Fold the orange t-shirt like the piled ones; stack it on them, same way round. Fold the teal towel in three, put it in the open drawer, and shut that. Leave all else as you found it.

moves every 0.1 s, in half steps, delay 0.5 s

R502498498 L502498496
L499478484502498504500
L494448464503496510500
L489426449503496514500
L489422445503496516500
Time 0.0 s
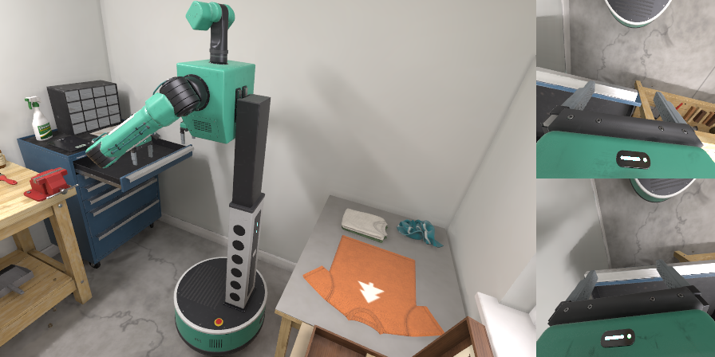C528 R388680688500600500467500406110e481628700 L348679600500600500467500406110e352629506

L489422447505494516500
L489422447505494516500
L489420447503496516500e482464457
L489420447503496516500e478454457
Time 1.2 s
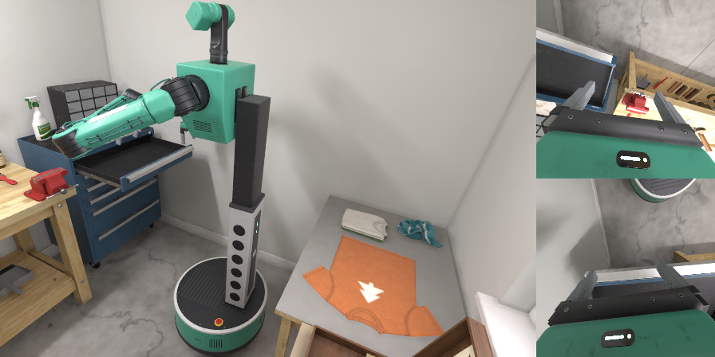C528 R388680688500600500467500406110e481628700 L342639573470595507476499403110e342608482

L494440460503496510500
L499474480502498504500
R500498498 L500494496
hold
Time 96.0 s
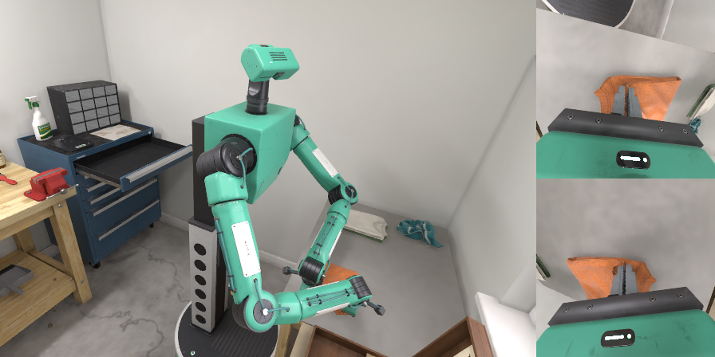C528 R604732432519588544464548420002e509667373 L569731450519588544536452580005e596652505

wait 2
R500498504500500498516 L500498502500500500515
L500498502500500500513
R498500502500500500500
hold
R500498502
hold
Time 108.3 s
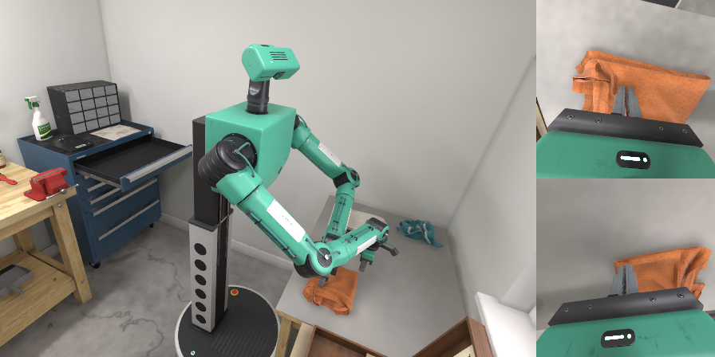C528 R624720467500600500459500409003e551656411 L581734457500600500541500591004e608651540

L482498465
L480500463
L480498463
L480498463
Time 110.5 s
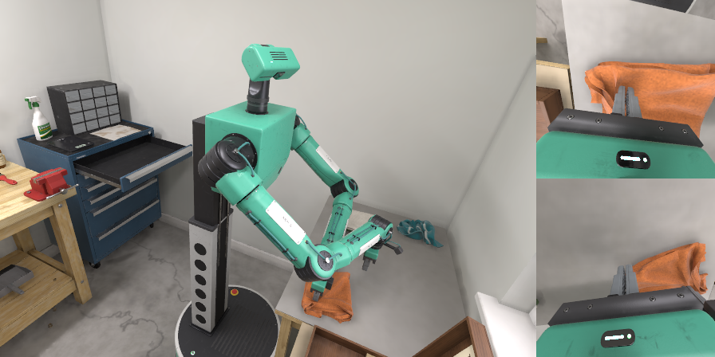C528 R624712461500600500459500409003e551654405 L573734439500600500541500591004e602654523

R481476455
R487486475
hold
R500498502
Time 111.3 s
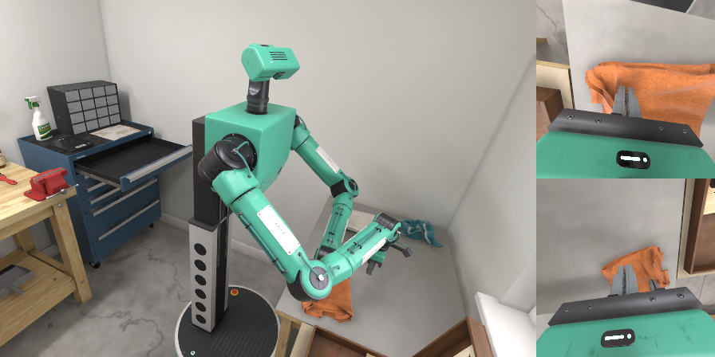C528 R617696441500600500459500409003e543650385 L573734439500600500541500591004e602654523

L498480502e510488501
L498462504e516480503
L498450508e518478507
L495446512e519480511
L493440520e521478517
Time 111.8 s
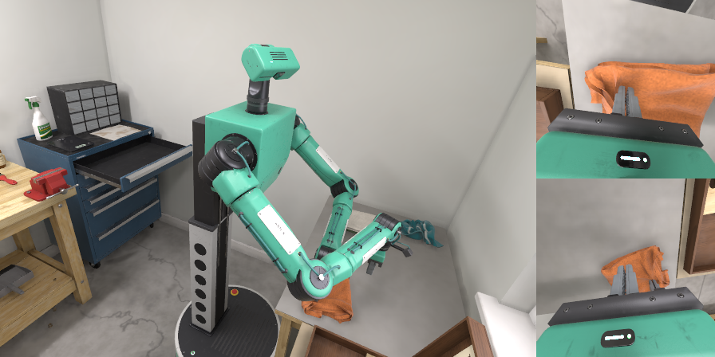C528 R617696441500600500459500409003e544650385 L573734439500600500541500591004e602654523

L488436527e523476521
L488434539500500500500e522474529
L487432545e524474535
L489436547
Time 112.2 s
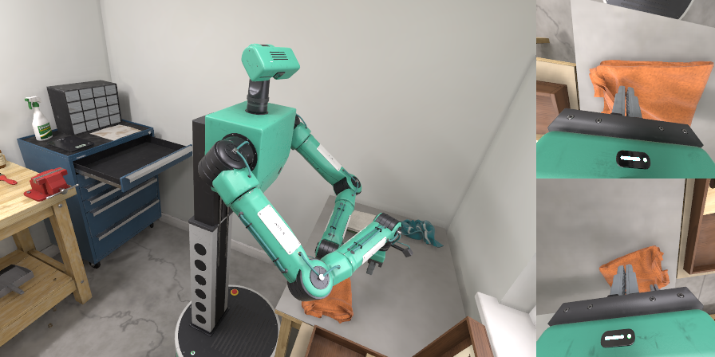C528 R617696441500600500459500409003e544650385 L573726440500600500541500591004e605651524

L493442546
L498450544
L500458542
L502466540
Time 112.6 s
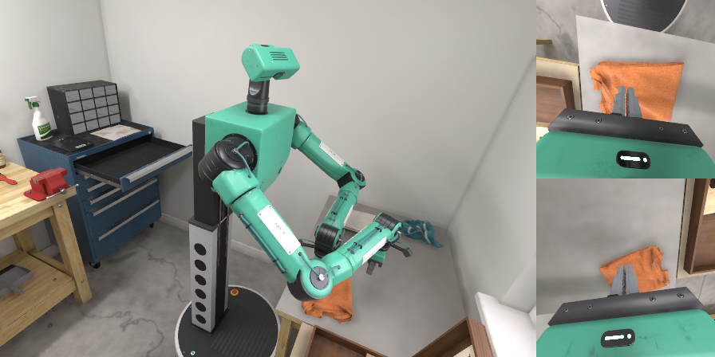C528 R617696441500600500459500409003e544650385 L571712447500600500541500591004e609646528

L502472534
L501484520
hold
hold
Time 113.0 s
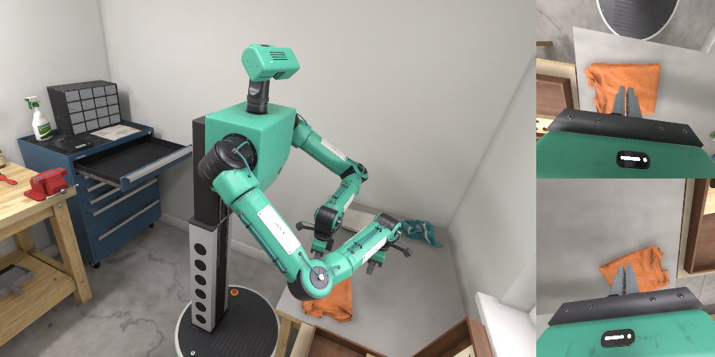C528 R617696441500600500459500409003e544650385 L570701456500600500541500591004e614641536

hold
hold
R491504520500498500533 L499508512500498500532
R484512539500494500500 L503518524500494500500
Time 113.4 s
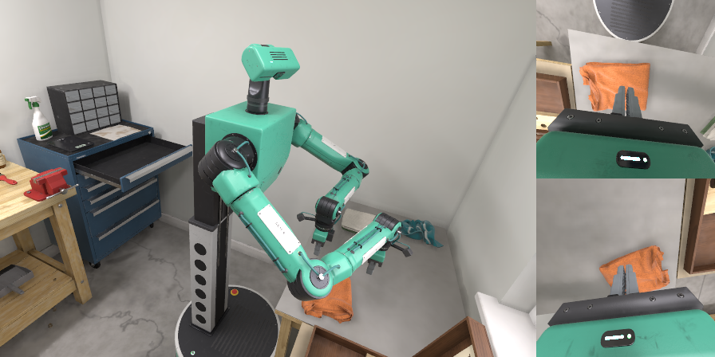C528 R617696441500600500459500409003e544650385 L571696462500600500541500591004e616638542

R479518553500492500500 L504526532500490500500e498504534
R479520555500490500500 L506530532500490500500
R479530559502490500500 L506536532500488500500
R479538559502488500500 L506542534500488500500
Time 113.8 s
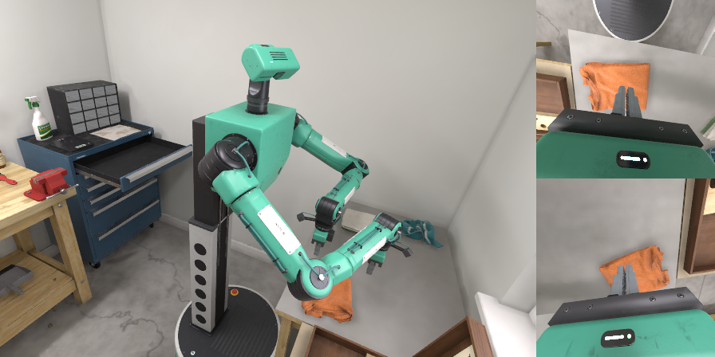C528 R617696441500600500459500409003e544650385 L571696462500600500541500591004e616638542

R481544557500488498500 L504548532500486500500
R487548553500488498500 L504550528500486498500
R491552546500488500500 L503552524500488498500
R496552536500490500500 L501550518500492500500
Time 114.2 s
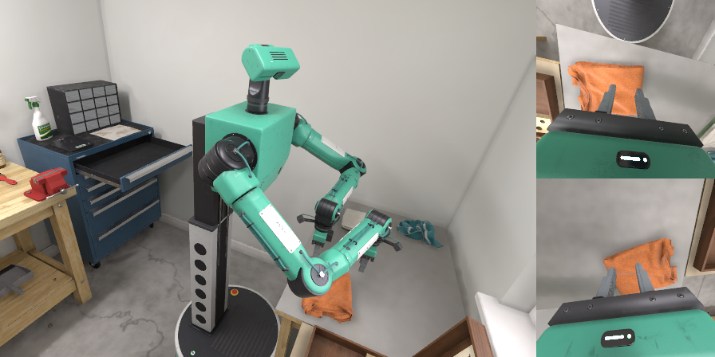C528 R613701452500600500465500406036e544652389 L572702468500600500534500594036e615640549

R498552528500492500500 L499546514500494500500e489514513
R499552522500494500500 L497544510500496500500e492512508
R499546516502494498500 L498538508500496500500e492512506
R499540512502496498500 L498532506
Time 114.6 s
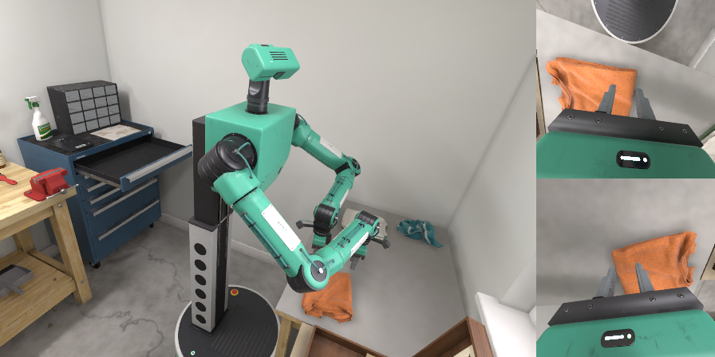C528 R610709463500600500472500404036e545657397 L573711474500600500526500597036e612644557

R498524506 L498518502
R498506502
hold
hold
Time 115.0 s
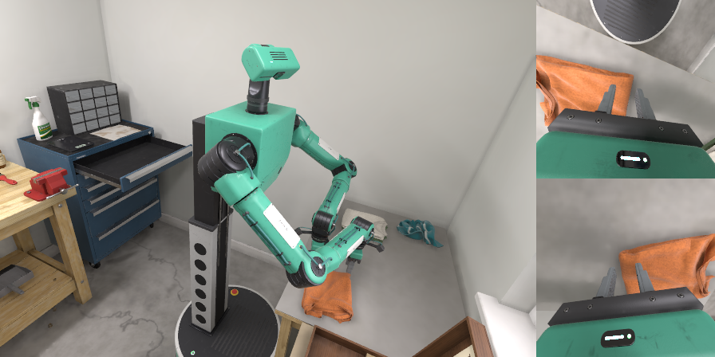C528 R611723470499600500479500402036e545660404 L574723478500600500521500598036e609648560

hold
hold
R496504496 L498504498500498498500
R494510494 L500510496
R492518492498498500500 L500516496
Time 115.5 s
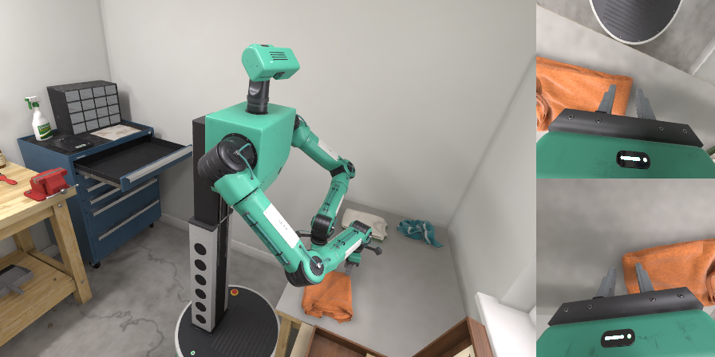C528 R611727471500600501480501402036e545661406 L574727478500600500520500598036e608649561

R494520494 L500520496
R496522496 L498522498
R496520498 L498520498
R496520500 L498518498
R496516500 L498514498
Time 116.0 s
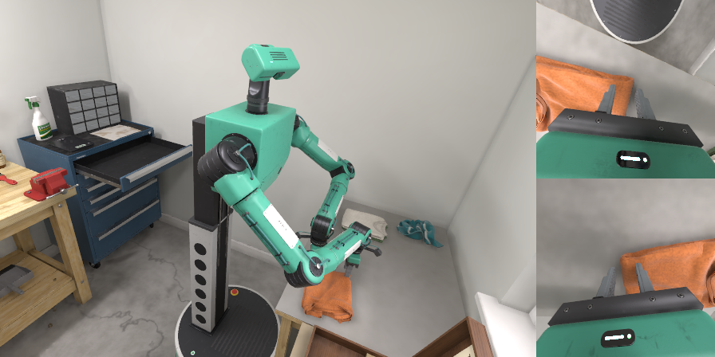C528 R610729470500600501480501402036e544662406 L574728478500600500519500598036e608650561

R498508500 L498508500
hold
hold
hold
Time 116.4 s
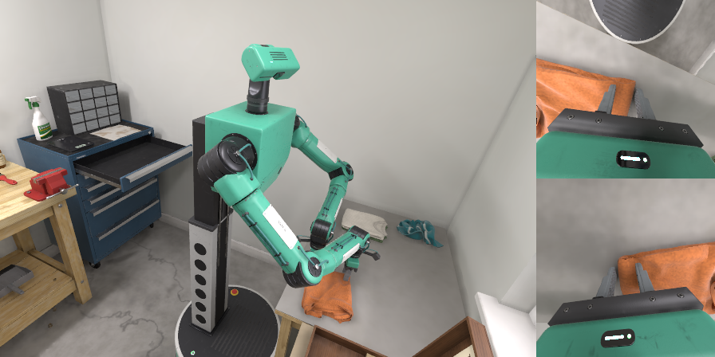C528 R610733469500600500481500402036e543663406 L574733478500600500519500598036e606652560

R496500498
R496502498 L498502500
R498502500
R498502500
R498502500
